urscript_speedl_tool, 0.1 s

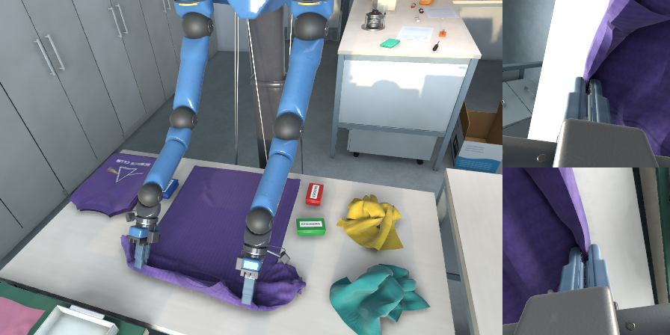R -426 871 625, -21 77 -61, -37 -64 -67, 6. L -83 873 490, -22 73 -65, 9 67 73, 3. Base. Camera 1713, -5 63 78, 100 8 0

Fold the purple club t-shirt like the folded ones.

speedl(in_tool([-0.001, 0.016, 0.004, -0.10, 0.02, 0.00]), a=5) # right
rq_move(214) # right
speedl(in_tool([-0.002, -0.009, -0.005, 0.07, -0.04, 0.00]), a=5) # left
rq_move(216) # left
set_base([0.000, 0.000, 0.00])
